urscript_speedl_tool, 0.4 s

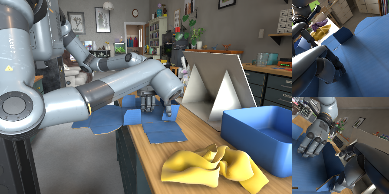R 99 222 692, 15 86 50, 25 -52 82, 83, tips 17 -3 124, 28 96 125, 6 97 125, -17 96 121. L -9 280 779, 0 100 -1, -22 1 98, 0, tips 13 -47 119, 23 -44 121, 6 -54 122, -13 -51 121. Base. Camera 1096, 0 27 96, 100 1 0

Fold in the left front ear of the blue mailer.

speedl(in_tool([0.003, 0.037, 0.023, 0.02, -0.32, 0.56]), a=5) # right
rq_move(33) # right
set_thumb([0.000, 0.000, 0.000]) # right
set_index([0.000, 0.000, 0.000]) # right
set_middle([0.000, 0.000, 0.000]) # right
set_ring([0.000, 0.000, 0.000]) # right
speedl(in_tool([0.000, 0.000, 0.000, 0.00, 0.00, 0.00]), a=5) # left
rq_move(255) # left
set_thumb([0.000, 0.000, 0.000]) # left
set_index([0.000, 0.000, 0.000]) # left
set_middle([0.000, 0.000, 0.000]) # left
set_ring([0.000, 0.000, 0.000]) # left
set_base([0.000, 0.000, 0.000])
